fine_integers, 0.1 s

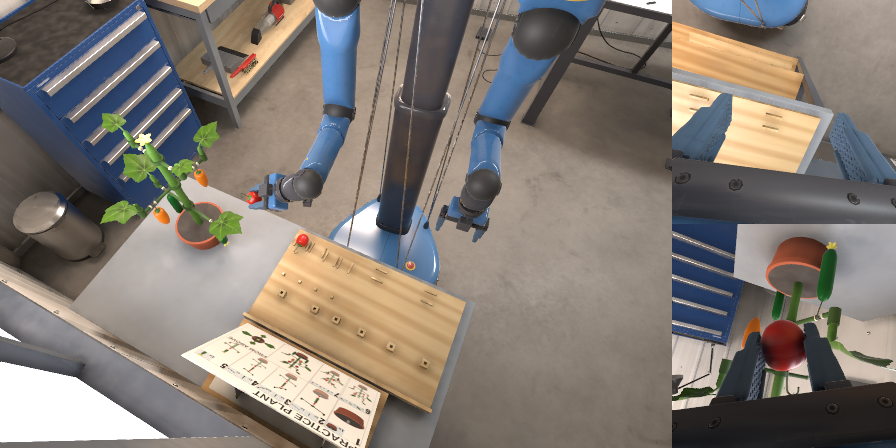R 394 -355 258, 6 -78 -62, 88 34 -34, 38. L 274 215 225, 0 0 -100, 0 100 0, 94. Base. Camera 859 90 1158, -45 -19 -87, -36 93 -2
39357,-35536,25779,12330,21271,-9761,3819,27438,21550,22450,30,31414,-45,9400,0,0,0

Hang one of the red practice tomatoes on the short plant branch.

39735,-38933,28749,13085,19535,-10539,2830,27436,21544,22453,30,31414,-42,9400,-14,4,1
